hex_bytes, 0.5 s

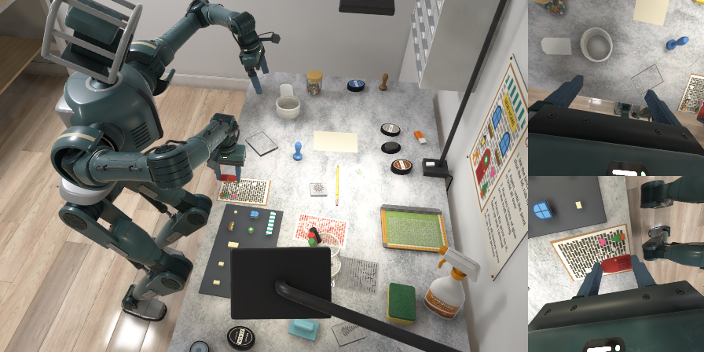R -128 1027 954, -1 100 0, -99 -1 14, 51. L -22 903 1284, 26 96 -5, -17 0 -98, 110. Base. Camera 1086, -1 73 68, 100 2 0

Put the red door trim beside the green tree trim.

8077F99B980080080094A800800800800800800000800800800
